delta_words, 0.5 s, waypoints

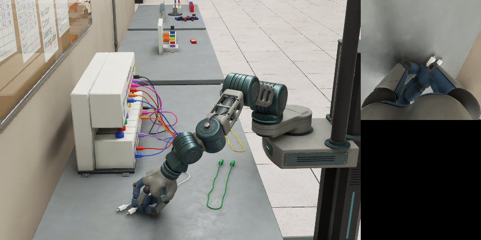R -125 783 1236, -54 84 10, -58 -45 68, 4, tips 0 5 148, -23 0 93, 0 28 158, 16 0 122. Base. Camera 789, 0 37 93, 100 1 0

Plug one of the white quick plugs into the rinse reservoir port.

R down 2 tipaway 0 close 4t500500500i499500504m500482493r507500487 B500500500
